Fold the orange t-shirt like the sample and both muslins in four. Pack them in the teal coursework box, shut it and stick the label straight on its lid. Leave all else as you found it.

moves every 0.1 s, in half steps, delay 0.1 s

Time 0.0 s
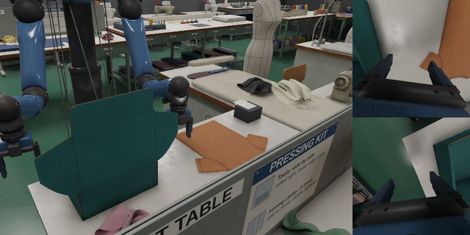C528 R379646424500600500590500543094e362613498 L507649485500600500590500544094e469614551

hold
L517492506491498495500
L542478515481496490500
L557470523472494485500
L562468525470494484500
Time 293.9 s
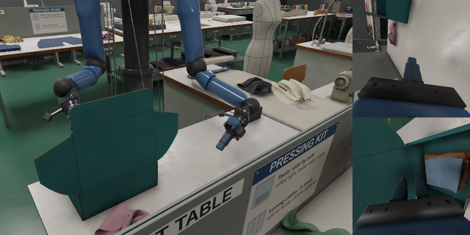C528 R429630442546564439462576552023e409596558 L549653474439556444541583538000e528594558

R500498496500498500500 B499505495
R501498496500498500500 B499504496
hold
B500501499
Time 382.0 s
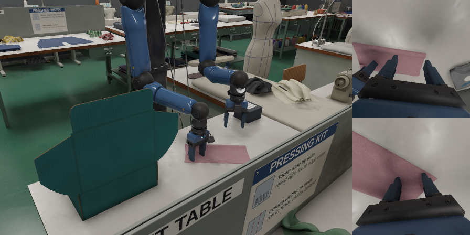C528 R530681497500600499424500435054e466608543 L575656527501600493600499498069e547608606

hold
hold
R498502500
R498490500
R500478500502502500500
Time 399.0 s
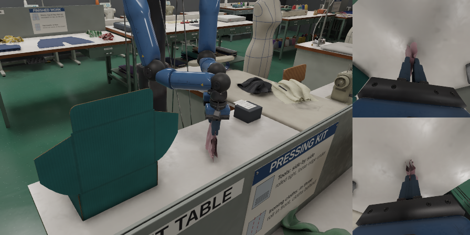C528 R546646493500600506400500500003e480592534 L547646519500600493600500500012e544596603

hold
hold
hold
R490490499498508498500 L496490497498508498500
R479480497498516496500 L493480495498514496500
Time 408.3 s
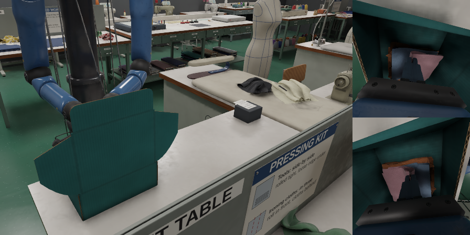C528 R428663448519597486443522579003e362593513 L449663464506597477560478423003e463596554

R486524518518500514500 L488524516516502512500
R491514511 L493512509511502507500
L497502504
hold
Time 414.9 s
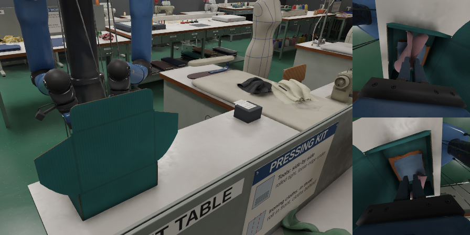C528 R423632448522598504447508584016e369595511 L452631469499599486560490421011e463596553

R508508517515508478535
R510508517515510478500
R510508517517510478518
R508508517517508478500 L500500500500500500495
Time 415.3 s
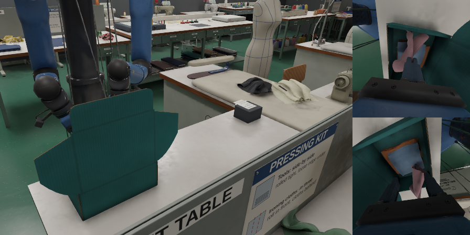C528 R425633452539591514454506589066e369594515 L452631468499599486560490421003e463596552

R508506517515508478512
R508506517515508478500
R508506515516508480500
R505504507510506487500
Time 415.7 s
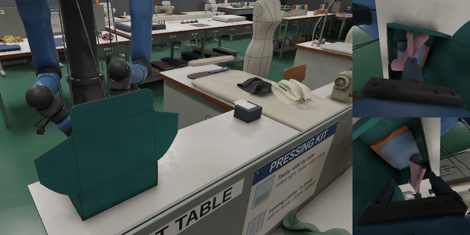C528 R427635455555581522461502592090e371593519 L452631468499599486560490421002e463596552

hold
hold
hold
hold
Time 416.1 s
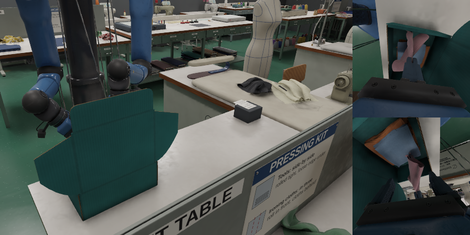C528 R427636456560576524463500593090e372593520 L452631468499599486560490421002e463596552

hold
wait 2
R503500512499510506493
R505502522497522510487
R503502528497526510500
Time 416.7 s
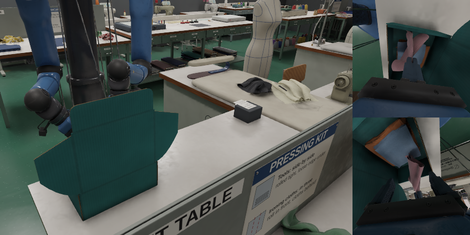C528 R428636458559578520468499595090e371592521 L452631468499599486560490421002e463596552

R503500526499526510480
R505502526499526510500
R505502524498526512493
R503502524498526512500 L500500500
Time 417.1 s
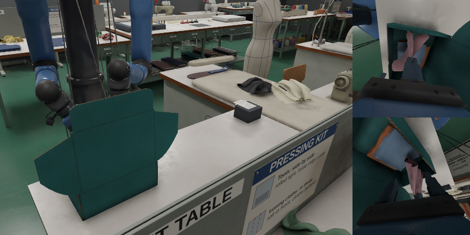C528 R429636464555583508488499599064e362588530 L452631469499599486560490421002e463596552

R503502522499524510500
R510514515499516504500
R517524504
R518530500
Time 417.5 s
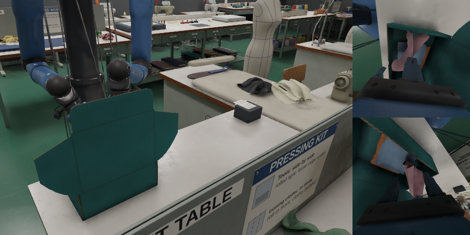C528 R431639467550586499502500600063e351585530 L452631469499599486560490421002e463596553

R518532500
R518532500
R516528500
R510516501
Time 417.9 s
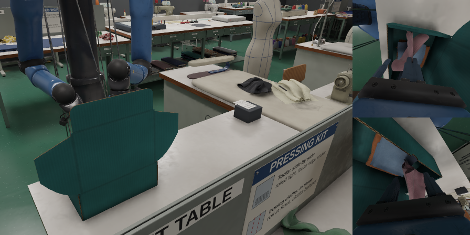C528 R435645467550586499502500600063e350587526 L452631469499599486560490421002e463596553

hold
R500500500
hold
R500500500500500502489
R500502498
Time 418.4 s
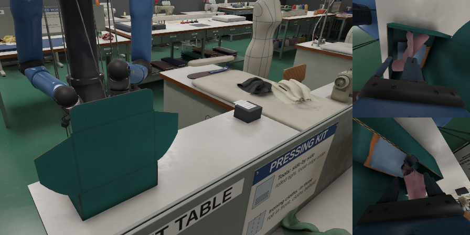C528 R435647467550586499502500600063e350587525 L452631469499599486560490421002e463596553

R502504498500500500480
R502506498
R502504498
R502502498
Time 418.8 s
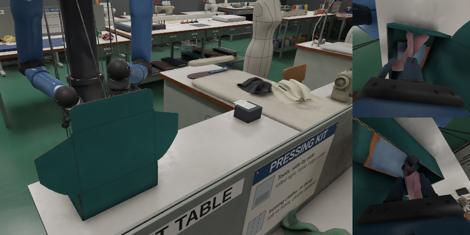C528 R436648467550587499502500600043e351588524 L452631469499599486560490421002e463596553

hold
hold
R500500500500500500460
R500500500500500500460
R500500500500500500460
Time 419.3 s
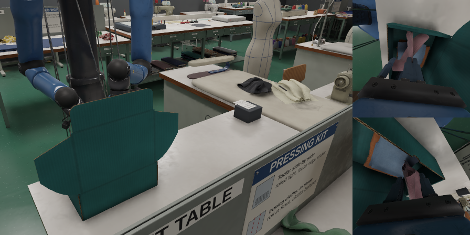C528 R436648466550587499502500600043e351588524 L452631469499599486560490421002e463596553

R500500500500500500462
hold
hold
hold
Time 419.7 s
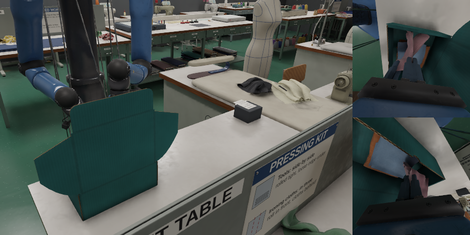C528 R436648466550587499502500600006e351588524 L452631469499599486560490421002e463596553

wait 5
R499492492496496502500 L501496496
R500486482495492505500 L503492490498500498500
R501482476493488507500 L502490486496500497500
R502480471489486507500 L504490483496500497500
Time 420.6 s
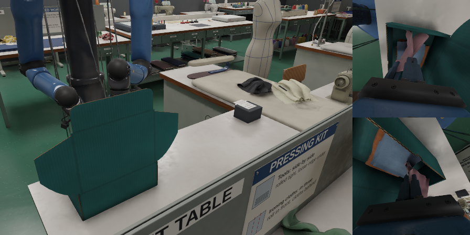C528 R436647465549587498499502600006e352588523 L453630468500599486560489421002e463596552

R502478469487484508500 L506488481494500499500
R502474468487482510500 L506486481494500497500
R503472463487482510500 L505484479494498497500
R505470461485482510500 L505484479494498497500
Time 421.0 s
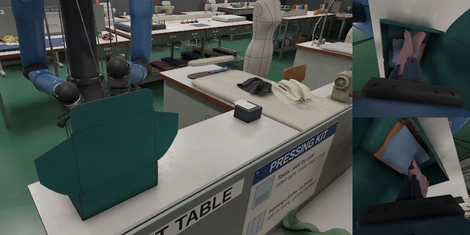C528 R436642458543590496487511599006e357591519 L454628464502598482560484422002e463595550

R505470461485480510500 L505486477494500497500
R505472463485478512500 L505486477491500495500
R507476461485480512500 L507490477491500495500
R507482463483480510500 L505496477494500497500
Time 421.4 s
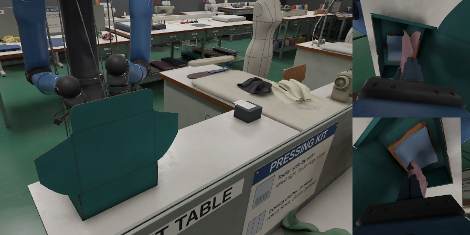C528 R437636449537593492471519594006e363593513 L455625459505597476560478423002e462595547

R508486465485482510500 L505500479494498497500
R508486467487482510500 L506500481494498497500
R506486471487484508500 L504498483494500497500
R507488473489486507500 L504498483494500497500
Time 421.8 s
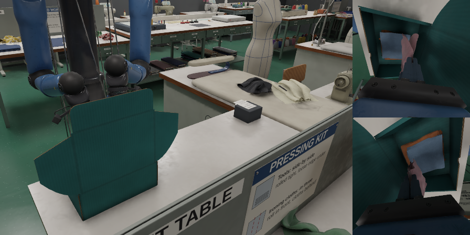C528 R439632441531594487456526586006e369595507 L456624454507596472560473425002e462595545

R505488477491488507500 L504500487
R506490481493490505500 L503500490496500499500
R503494490494494503500 L501500494
hold
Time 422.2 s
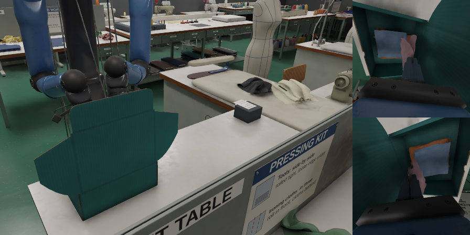C528 R440630436528595483447530579006e372596503 L457624451509594468560470426002e462595544

hold
hold
R500500500
hold
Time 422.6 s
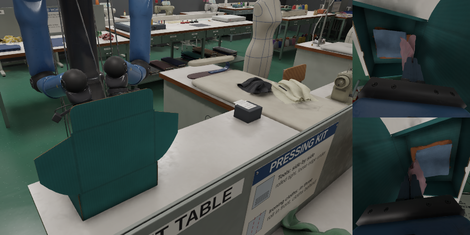C528 R440629436528594482446531578006e372596503 L457624451509594468560469426002e462595544

hold
hold
hold
hold
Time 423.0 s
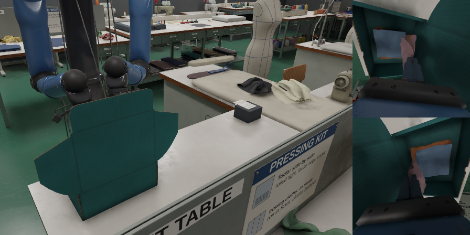C528 R440630436528594482446531578006e372596503 L457624451509594468560469426002e462595544

hold
hold
R510512483491502493500 L510512485491498493500
R522526465482502486500 L520526469482496486500
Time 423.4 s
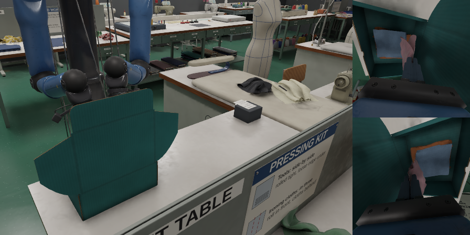C528 R440629436528594482446531579006e372596503 L457624451509594468560469426002e462595544

R524536465482502486500 L520538467482496486500
R521542471484502488500 L519546473484498488500
R514546480 L514548482
R507544489496500497500 L509544491
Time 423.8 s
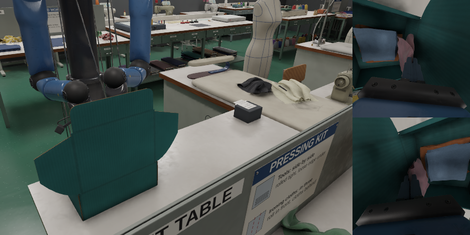C528 R445637429536589471451544575006e371596504 L461632444519589458558455432002e462595547

R503538496 L503538496
R498532502 L498532502
R492522513500500502500 L492522513
R483512524502500504500 L483512522502500502500
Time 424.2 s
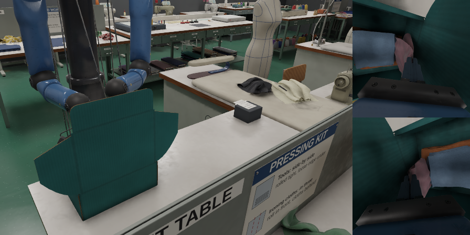C528 R446646427537588469452547574006e370595505 L462641443519588456558454432002e462595547

R479506527504500501500 L479508527
R479508527504500501500 L479510529504500503500
R479512529504498503500 L478514531504502503500
R478516531504498503500 L476520533504502503500
